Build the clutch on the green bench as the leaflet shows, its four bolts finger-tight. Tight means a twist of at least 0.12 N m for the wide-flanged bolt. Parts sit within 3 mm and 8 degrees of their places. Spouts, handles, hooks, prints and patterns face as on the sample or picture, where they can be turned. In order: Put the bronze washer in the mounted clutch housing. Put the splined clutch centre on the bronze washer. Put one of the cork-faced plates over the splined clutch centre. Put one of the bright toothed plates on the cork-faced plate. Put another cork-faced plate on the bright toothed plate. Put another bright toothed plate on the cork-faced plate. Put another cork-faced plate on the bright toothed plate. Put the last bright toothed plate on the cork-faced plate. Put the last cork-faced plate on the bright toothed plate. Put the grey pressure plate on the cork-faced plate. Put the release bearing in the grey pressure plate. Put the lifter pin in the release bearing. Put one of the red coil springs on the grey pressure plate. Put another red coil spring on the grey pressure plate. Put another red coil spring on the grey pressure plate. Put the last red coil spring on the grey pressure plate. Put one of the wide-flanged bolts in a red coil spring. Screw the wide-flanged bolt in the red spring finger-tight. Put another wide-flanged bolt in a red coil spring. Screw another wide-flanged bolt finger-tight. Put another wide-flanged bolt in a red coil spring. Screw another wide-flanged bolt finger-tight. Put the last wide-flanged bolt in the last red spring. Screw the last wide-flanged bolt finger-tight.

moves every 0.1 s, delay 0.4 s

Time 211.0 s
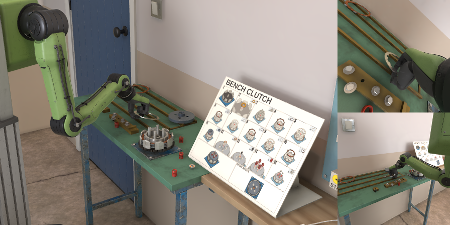C524 R471710714501600501575498566000t517541606i519551608m507545563r490543556e413679637

hold
hold
hold
Rt501503497i501498497m500499503r500499502
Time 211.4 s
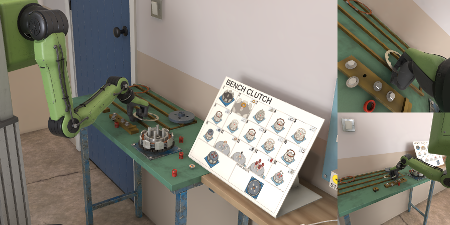C524 R470712713502600501574498567000t517541606i519551608m507545563r490543556e412679636

Rt501493501i499509500m500500505r500497506
Rt500487499i498516500m499499509r500499507
Rt500486501i498515501m499499508r500499506
Rm500500502r500499505
Rm500500502
Rt500498500m500500502
hold
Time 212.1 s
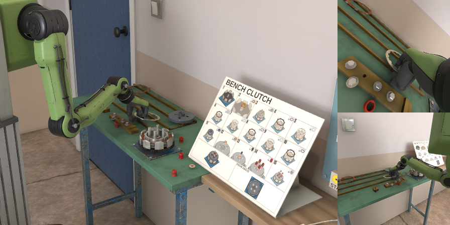C524 R470712713502600501574498567002t518535606i519559607m507545568r490541561e412679636

hold
hold
R499496500497502503500
R499493500495503506500m500500501
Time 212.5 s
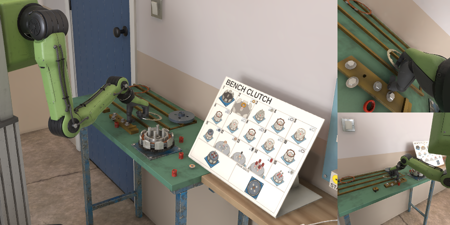C524 R470712713502600501574498567015t517526607i517568608m506544573r490540566e412679636

R499491501494504507500
R499491500494505507500i499499499
hold
R500497500499501502500
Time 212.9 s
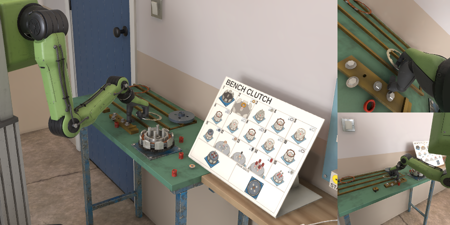C524 R470712713500600500575500566016t517526606i517568608m506544574r490540566e413679637

Rm500499501
R500500500500500500500
hold
R500500500i500502499
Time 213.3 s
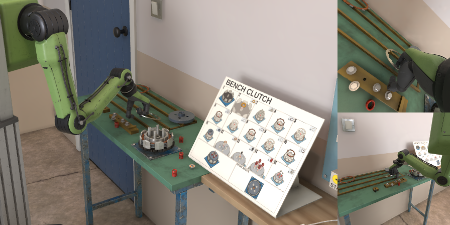C524 R469708712491599493578512561016t517526606i517568608m506544574r490540566e416679642

hold
Ri501503501
Ri501499501
hold
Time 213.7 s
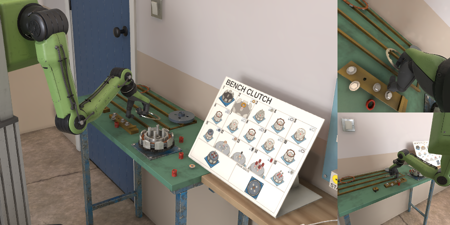C524 R469708712490599492578512561015t517526606i517568608m506543575r490540566e416679642

Ri501499501
Ri501499501
Ri501499501
hold
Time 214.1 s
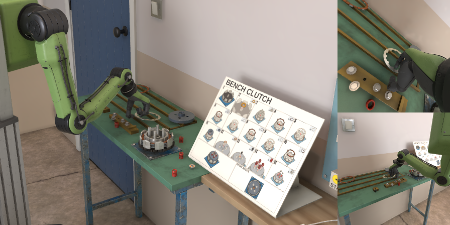C524 R469708712491599492578512561016t517525606i518571608m506543575r490540566e416679642

Ri501498501
hold
hold
Ri501498501
hold
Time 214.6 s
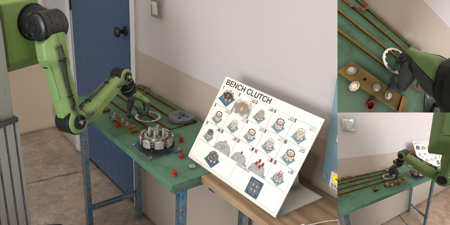C524 R469708712491599493578512561015t517525606i520568610m506543575r490540566e416679642

R501501503500499500500
R501503504i501498501
R501505504500499500500
R500506503500499500500
R497505500500499500500i500498500
R494503497500499500500
R493501495500499500500i500498500
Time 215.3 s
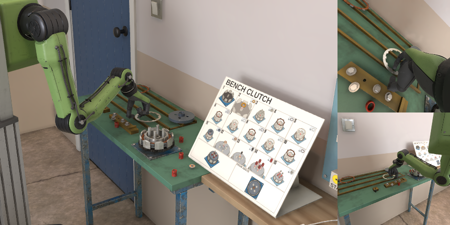C524 R470709713491599492578512562014t517525606i521565611m506543575r490540566e417679643

R494500496500499500500i499498500
R498497499
R503492503501500499500
R510487510503501497500i500498500
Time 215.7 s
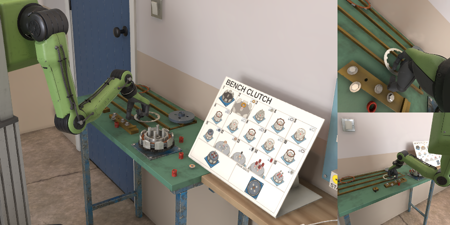C524 R469710713491599492577512563012t517525606i521562611m506543575r490540566e415679643

R514486515505501496500
R517487518505501496500
R517489518504501497500i500498500
R513492514503500497500
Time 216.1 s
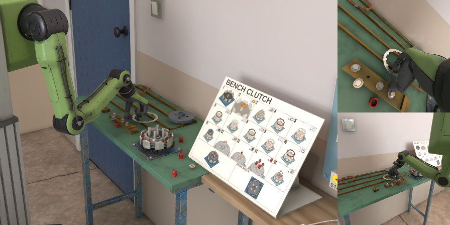C524 R468709713491599493576511564011t517525606i520560611m506543575r490540566e415679642

R508495508502500498500
R504498503i500500501
hold
hold
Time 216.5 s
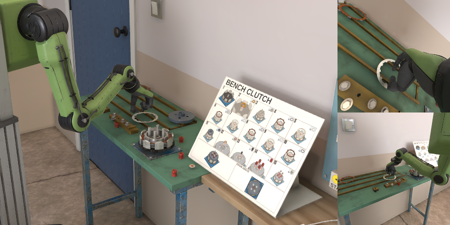C524 R475704720496600500578503563010t517525606i521558611m506543575r490540566e419679647

Ri500501501
Rt500499502i500505503m500501501
Rt500487511i500523507m499503512r500500507
Rt500467515i500546505m498529535r498512531
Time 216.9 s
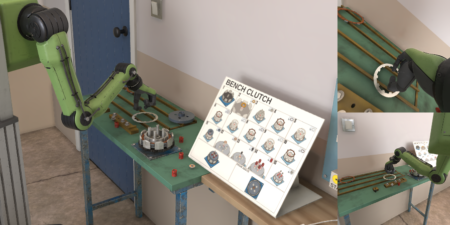C524 R477702722498600501578501563010t517525606i521557612m506543575r490540566e421678649

Rt498449503i500557495m498560537r497552547
Rt497454490i500546488m499573519r497580531
Rt495472485i501526488m500559497r498574504
Rt499488491m500529492r501541490
Ri500503498m500512495r501516492
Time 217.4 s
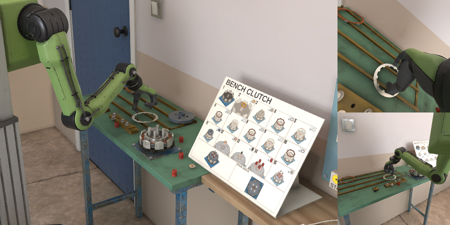C524 R477702722498600501578501563058t517502621i521593620m505558603r489545589e421678649

Rt502499499m500502500r501503499
R499499500t501508507i500491508m500491508r501491508
R498498499t500513510i500488510m500488510r500489509
R497501499t500512509i500487510m500489509r500489508
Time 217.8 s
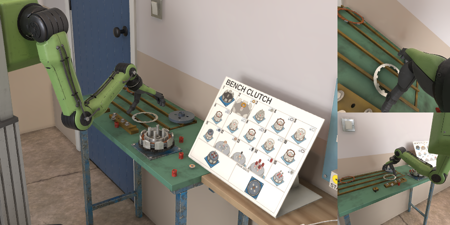C524 R477702722498600501578501563096t514464608i521629607m504628609r487627607e421678649

R497506499500499500500t500508504i500494504m500495503r500495504
R498508499t500502502i500497501r500497502
Rt500508503i500491503m500495501
Rt500497498i500499501m500499501
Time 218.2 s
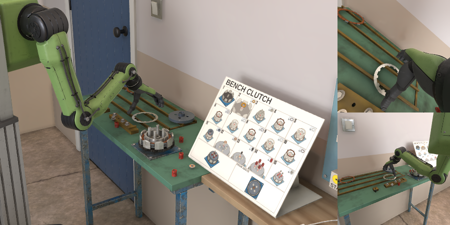C524 R477702722498600501578501563096t515473615i521620615m504620617r487620613e420678648

Rt500498498
Rt500503501i500502499m500500501
Rt500500501i500501500m500501500
Rt500499500
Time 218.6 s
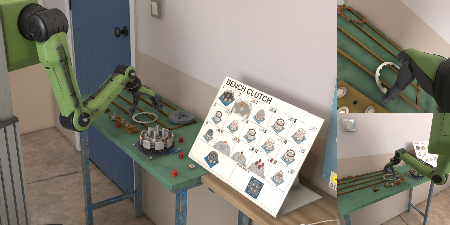C524 R476704722498600501577501564096t515481620i521611620m504614620r487616616e419679648

hold
hold
R500504501
R501508502
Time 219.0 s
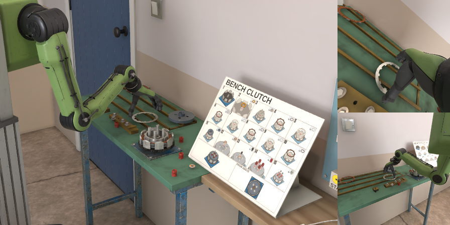C524 R476704722498600501577501564096t515480619i521615619m504615621r487616616e419679648

R501512502500499500500
R501514502
R500513501
R500509500
hold
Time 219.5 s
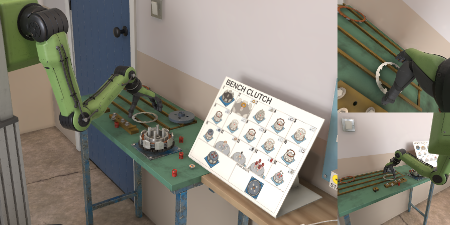C524 R476706722498600501577501564096t515479618i521615619m504616620r487616616e419679648

R500501500
hold
hold
Rt500503502
